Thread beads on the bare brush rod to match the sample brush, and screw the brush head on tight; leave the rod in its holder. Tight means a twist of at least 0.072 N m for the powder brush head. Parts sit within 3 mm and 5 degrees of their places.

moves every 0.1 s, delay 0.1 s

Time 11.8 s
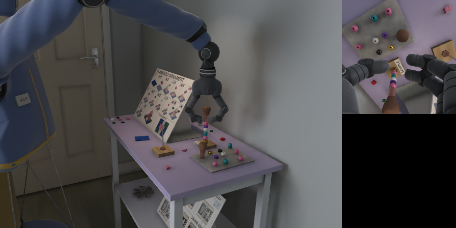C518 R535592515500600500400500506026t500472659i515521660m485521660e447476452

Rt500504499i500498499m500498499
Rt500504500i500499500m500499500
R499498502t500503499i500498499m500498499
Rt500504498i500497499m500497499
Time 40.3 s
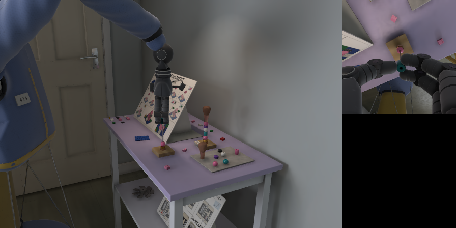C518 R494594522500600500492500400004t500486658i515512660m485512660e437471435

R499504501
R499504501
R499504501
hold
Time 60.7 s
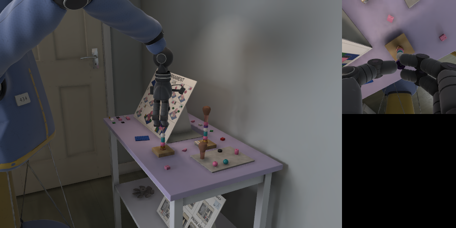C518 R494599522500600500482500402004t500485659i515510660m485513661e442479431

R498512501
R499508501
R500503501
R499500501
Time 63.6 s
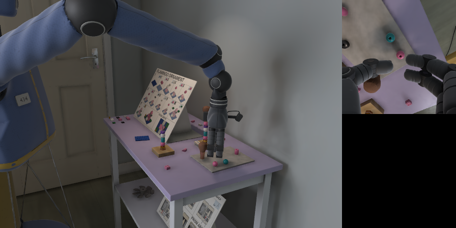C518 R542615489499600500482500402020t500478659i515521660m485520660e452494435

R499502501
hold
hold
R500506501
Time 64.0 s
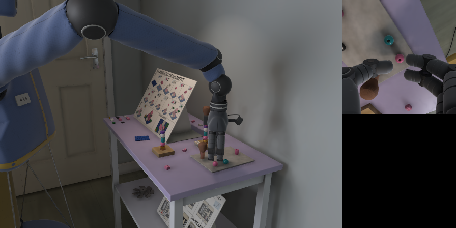C518 R542616489500600500482500402020t500478659i515521660m485520660e452495435

R500513501
R499516501e507519496
R499513501e507523493
R499509501e506519495
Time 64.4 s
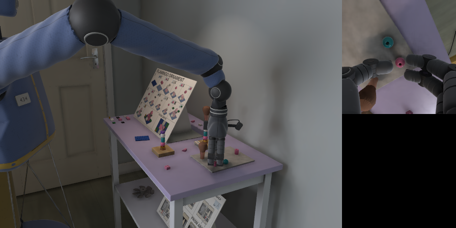C518 R542622489500600500482500402020t500478659i515521660m485520660e454501433

R499506501
hold
hold
hold
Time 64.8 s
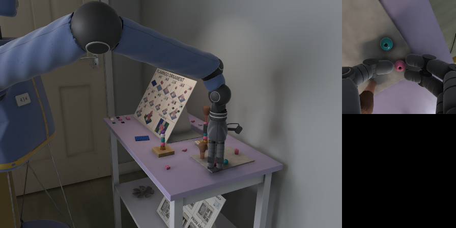C518 R542624489500600500482500402020t500478659i515521660m485520660e455503432

hold
Rt500505500i500495500m500495500
hold
Ri500495500
Rt500504500i500495500m500495500
Ri500495500m500495500
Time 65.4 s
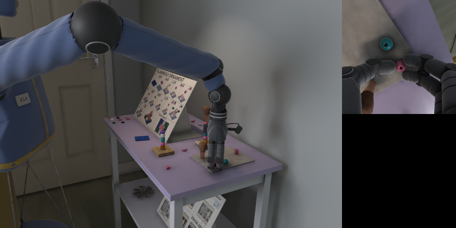C518 R542624489500600500482500402011t500483659i515516660m485516660e455503432

Rt500498500i500501500m500495500
Rt500500499i500499499m500500499
Rt500503497i500498498m500500498
Rm500500499
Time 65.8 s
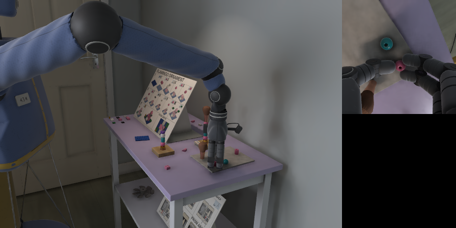C518 R542624489500600500482500402009t500482659i515515660m485513660e455503432

hold
Rt500502499
R499496501
R499492501i500497499m500498499
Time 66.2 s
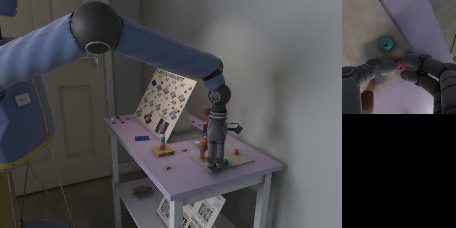C518 R542624489500600500482500402007t500484658i515514660m485514660e455503432

R499485501
R498476502
R491468506
R480462513t500503499
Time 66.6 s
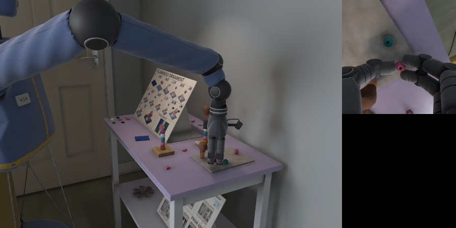C518 R542617490500600500482500402007t500484658i515514660m485513659e452498432

R472462518
R468463521i500497499m500498499
R466467522t500503499m500497499
R463471524i500496499e489482498
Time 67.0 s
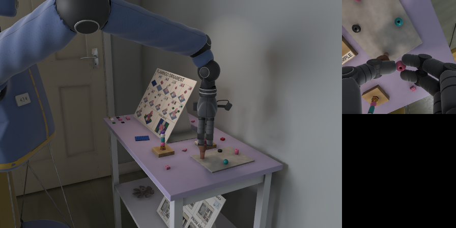C518 R530601498501600500482500402007t500484658i515514660m485513659e446488430

R461477525e490484499
R459481527t500504498i500496498m500496498e492488499
R457488528e493490500
R456493529e491482506
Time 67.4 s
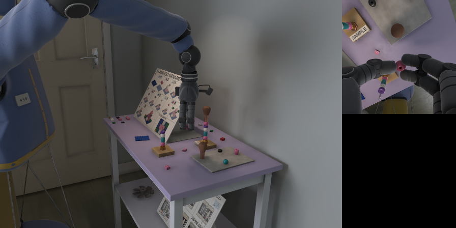C518 R514593509501600500482500402006t500484658i515513660m485513659e441481429

R459497527e492483508
R465498523e496491505
R473501517
R482500512
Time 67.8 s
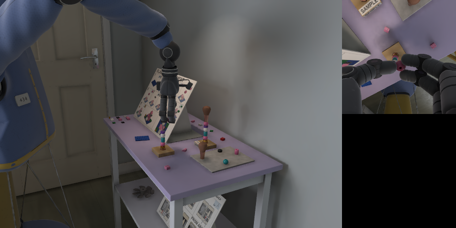C518 R498592519501600499482499402006t500484658i515513660m485512659e439475431

R489500508t500503499i500497499m500498499
R494499505
hold
R499499501
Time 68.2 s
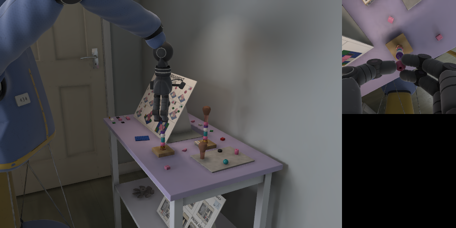C518 R494592522500600500482500402006t500484658i515513660m485512659e439475432

hold
R499500501
R499502501
R499503501
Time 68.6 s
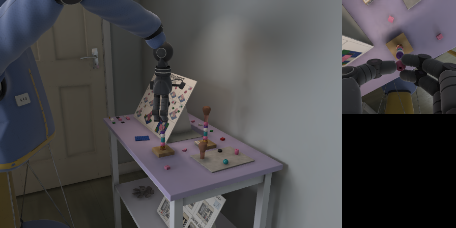C518 R494592521500600500482500402006t500484658i515513660m485512659e439476432

R499504501
R498504501
R498505501
R499504501
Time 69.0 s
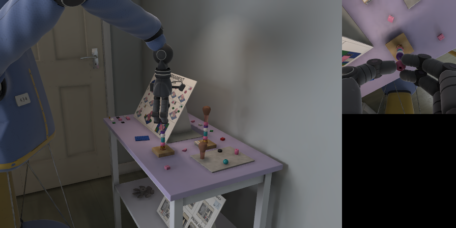C518 R494595522500600500482500402006t500484658i515513660m485512659e440477431

R500504501
R499504501
R499504501
R499504501
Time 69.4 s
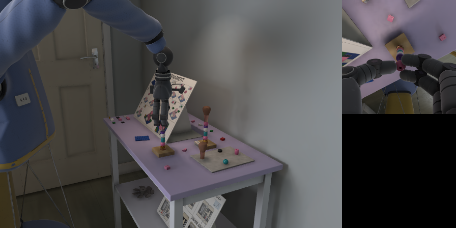C518 R494597522500600500482500402006t500484658i515513660m485512659e441478431

R499504501
R499504501
R499504501
R499504501
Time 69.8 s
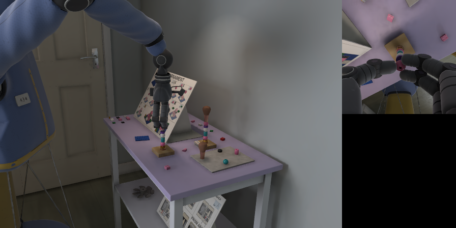C518 R494599522500600500482500402006t500484658i515513660m485512659e442479431

R499504501
R499504501
R499504501
R500503501
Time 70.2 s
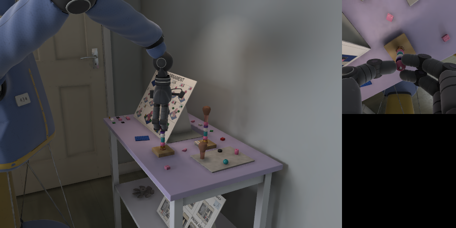C518 R494602522500600500482500402006t500484658i515513660m485512659e443481431

hold
hold
hold
R499499501500499500500t500502499i500498499m500499500
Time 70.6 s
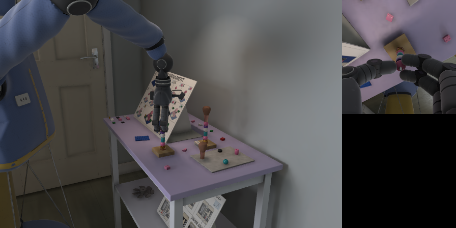C518 R494602522500600500482500402006t500484658i515513660m485512659e443481431

R499499501500498500500t500501500i500499500
R499498501500498500500t500499500i500501500m500501500
R499497501500498500500t500498500i500502500m500502500
R499490501t500496500i500504500m500504500
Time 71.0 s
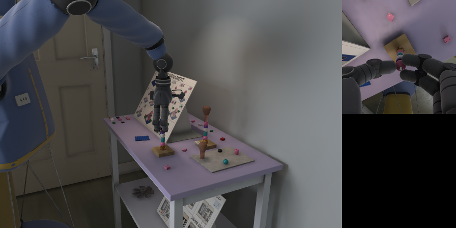C518 R494602522500600500485500401008t500483659i515514660m485513660e443481431

R502481500t500495500i500505500m500505500e494490500
R515475494t500489500i500512500m500513500e493488502
R531477488t500488501i500513500m500513500e496492504
R543489483500499500500
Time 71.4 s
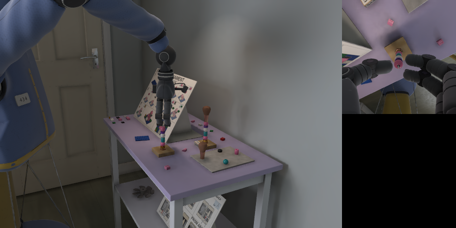C518 R500593519500600500486500401029t500473659i515525660m485524660e440476432

R549502481i500505500
R551511480t500499500
R549514481499499499500t500500499
R540515485
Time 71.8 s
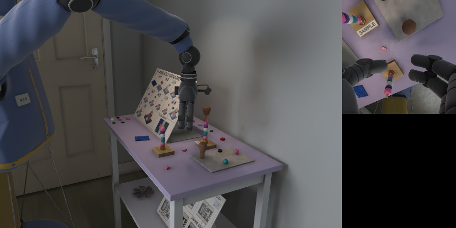C518 R522597510499600500487500401038t500469659i515530660m485529660e445481437

R531515488
R520514492
R510512497
R503506500
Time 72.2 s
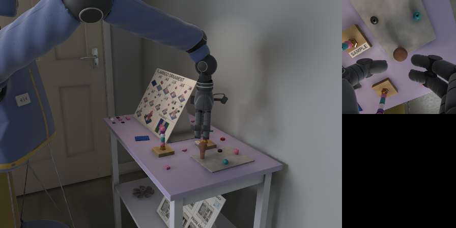C518 R532603505499600500487500401038t500469659i515530660m485529660e449486439

R500502501500500499500
hold
hold
R499507501e503504501
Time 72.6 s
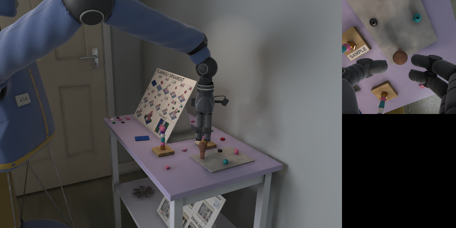C518 R532604505500600500487500401038t500469659i515530660m485529660e449487439

R499516501
R500525501
R500529500
R499529500
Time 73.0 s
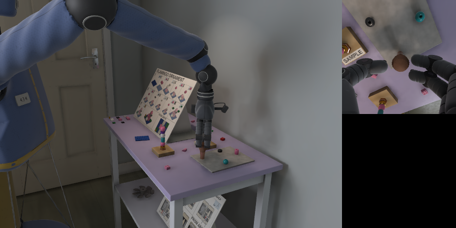C518 R533614505500600500487500401038t500469659i515530660m485529660e452492439

R498527501
R499519502
R499511501
R499503501
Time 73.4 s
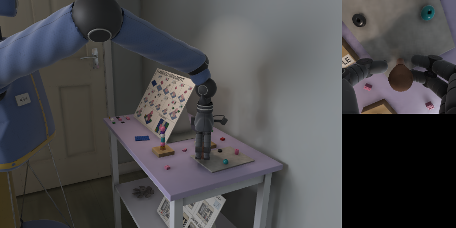C518 R532623505500600500487500401038t500469659i515530660m485529660e454497438

hold
hold
Rt500506500i500495500m500496501
hold
Ri500495500m500495500
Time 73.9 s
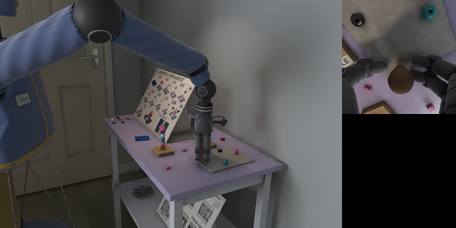C518 R532623505500600500487500401033t500472659i515528660m485527660e454497438

Rt500503500i500495500m500495500
Ri500495500m500495500
Rt500502500i500495500m500495500
Rt500503500i500495500m500495500
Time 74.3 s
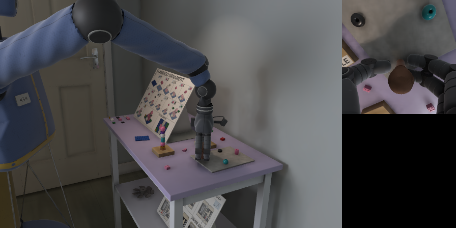C518 R532623505500600500487500401023t500476659i515522660m485521660e454497438

Rt500504500i500495500m500495500
Rt500504500i500495500m500495500
Rt500504500i500495500m500495500
Rt500504500i500495500m500495500
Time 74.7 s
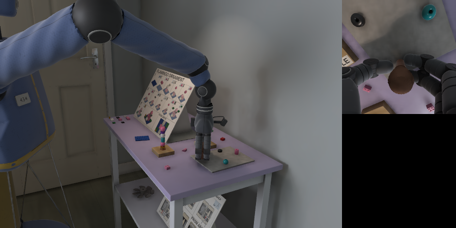C518 R532623505500600500487500401015t500479659i515516660m485516660e454497438

Rt500504500i500495500m500495500
Rt500504500i500495500m500495500
Rt500500499i500499499m500499499
Rt500502498i500498498m500499498
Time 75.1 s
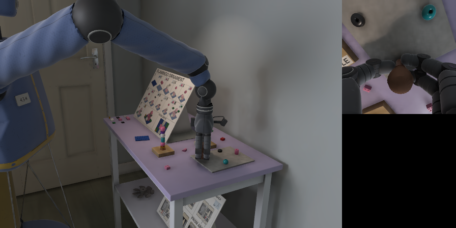C518 R532623505500600500487500401006t500483660i515512661m485511661e454497438

Rt500504497i500497497m500498498
Rt500505497i500496498m500497498
Ri500496498
Rt500505498i500495498m500496498
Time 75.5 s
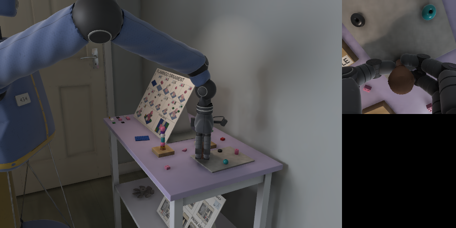C518 R532623505500600500487500401005t500484658i515511660m485511659e454497438

Rm500496499
hold
Ri500495498
hold
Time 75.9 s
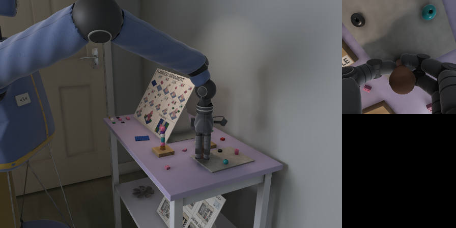C518 R532623505500600500487500401004t500484658i515511660m485510660e454497438

R499496501
R499493501
R498485501500499500500
R497477502500498500500
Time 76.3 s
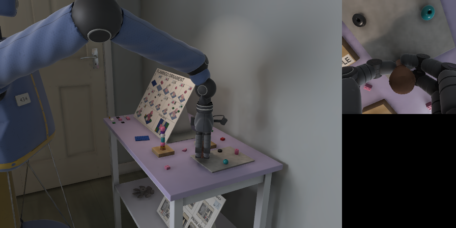C518 R532621505500600500488500401003t500484658i515511660m485510660e453496438

R490469504500492500500
R480465508500482500500
R472463512500475500500e482467502
R468464513500471500500
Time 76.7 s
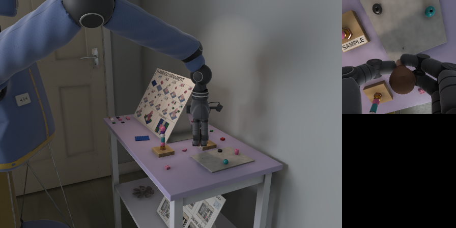C518 R525607508500600500511500401003t500484658i515511660m485510660e447484437

R465467514500469500500
R463470515500467501500
R462475516500465501500
R460480516500463501500
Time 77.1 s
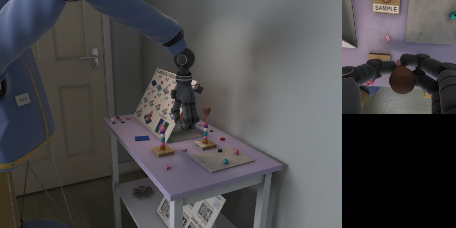C518 R512596514501600500551500414003t500484658i515511660m485510660e440474437

R461486515500465501500
R467492513500470501500
R475496511500477501500
R482498508500484501500
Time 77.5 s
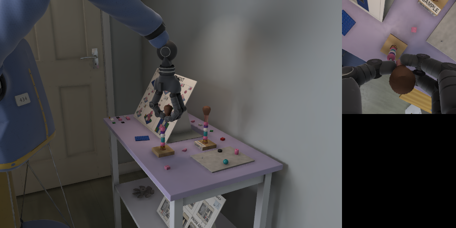C518 R496591520501600500587499450003t500484658i515511660m485510660e432463438

R489499505500491501500e497496502
hold
hold
hold
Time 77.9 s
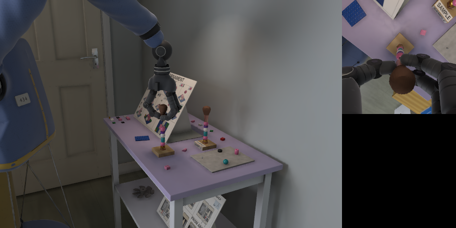C518 R493591521500600500591500458003t500484658i515511660m485510660e431462439

hold
R499502501
R500504500
R500504500t500504499i500494497
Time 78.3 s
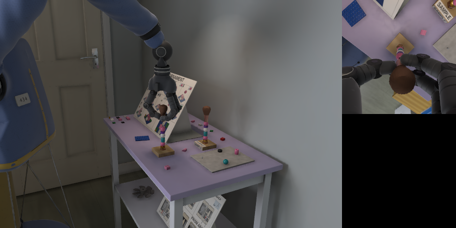C518 R493592521500600500590500457003t500484658i515511660m485510660e432462439

R499503501
R499504501
R499504501
R499504501
